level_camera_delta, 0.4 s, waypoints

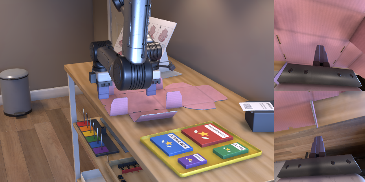R -134 553 1488, 0 100 0, 30 0 -96, 0. L 50 600 1644, 0 100 0, 29 0 -96, 0. Base. Camera 645, 0 34 94, 100 1 0

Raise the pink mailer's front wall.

R504529501 L499532500500500500501 B500500500
